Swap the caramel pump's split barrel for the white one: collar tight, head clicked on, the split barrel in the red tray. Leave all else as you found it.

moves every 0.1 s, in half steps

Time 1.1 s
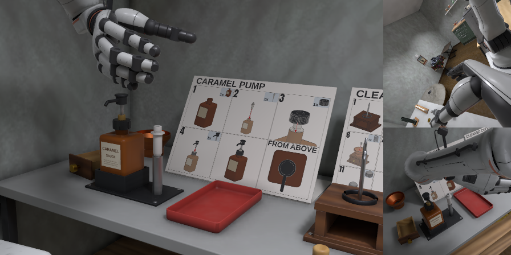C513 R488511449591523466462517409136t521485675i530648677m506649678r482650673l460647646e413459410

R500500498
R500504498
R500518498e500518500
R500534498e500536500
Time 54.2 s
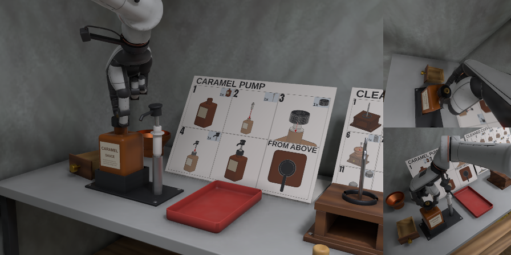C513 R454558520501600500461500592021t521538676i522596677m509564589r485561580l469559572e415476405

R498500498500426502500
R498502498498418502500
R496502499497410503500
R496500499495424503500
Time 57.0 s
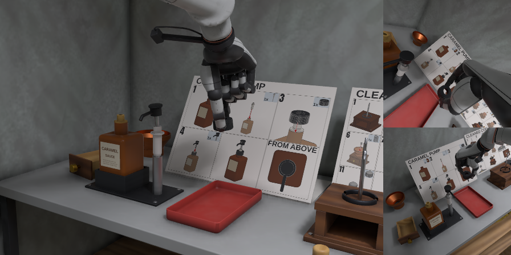C513 R516553494512599503524494597021t522537676i522596678m509564589r485561580l469559572e420476402

R503600505499524512500
R485600511497518512500
R479590512495514511500
R479572512496510507500
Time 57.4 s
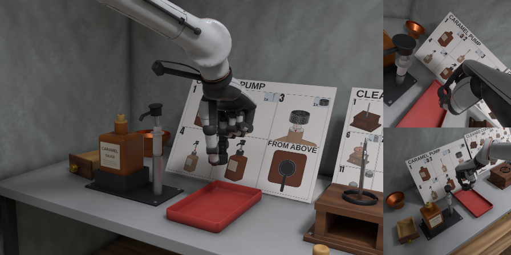C513 R514576496501600500540499592021t522538676i523596678m509564589r485561580l469559572e425478406

R486550507499506506500t502525493i503476493
R491522502
hold
R498498500
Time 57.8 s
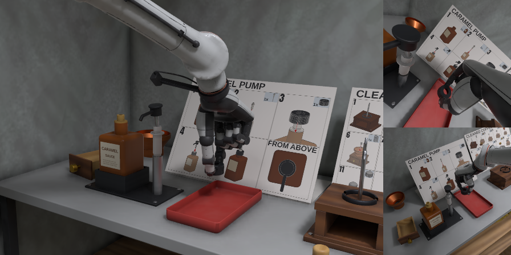C513 R512580497499600500541500591021t522538676i523596678m509564589r485561580l469559572e427478407

hold
hold
hold
R496498499
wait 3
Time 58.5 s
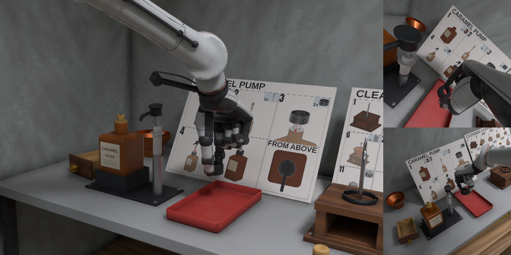C513 R512580497500600500541500591021t522538676i523596678m509564589r485561580l469559572e427478407

R500524498
R500552498
R498568498500502500500
R498562498
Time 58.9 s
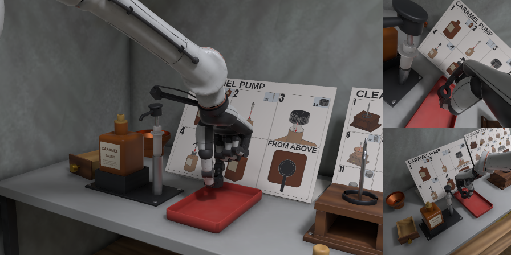C513 R512589497499600500542501591021t522538676i523596678m509564589r485561580l469559572e430479410

R498552498
R500534500
R498514500
hold
